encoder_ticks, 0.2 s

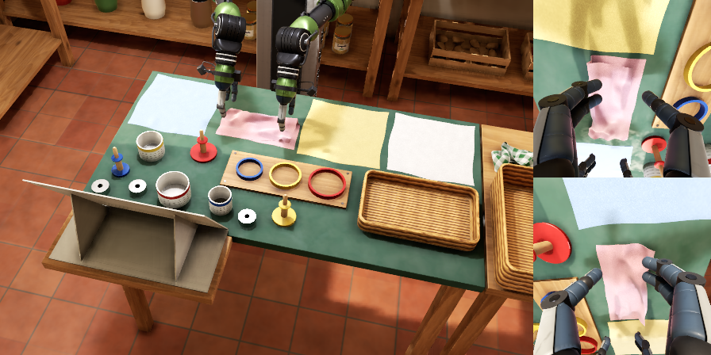R joints -23 -5 97 -18 -55 -151, 475 -84 82, 0 0 -100, -100 0 0, 55, tips 0 -37 145, 12 35 147, -12 36 146. L joints -20 -3 95 -16 -55 -155, 491 99 82, 0 0 -100, 100 0 0, 55, tips 0 37 145, 12 -36 147, -12 -36 147. Torso joints 816. Base. Camera 1642 294 1187, -63 -13 -76, -23 97 1
1785,1994,3149,1843,1417,326,55,0,-37,145,12,35,147,-12,36,146,1821,2012,3132,1868,1425,280,55,0,37,145,12,-36,147,-12,-36,147,816,0,0,2048

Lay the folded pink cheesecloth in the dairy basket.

1780,1985,3155,1839,1418,332,44,0,-29,145,12,27,147,-12,28,146,1817,2001,3141,1864,1425,286,44,0,29,145,12,-28,147,-12,-27,147,816,0,0,2048
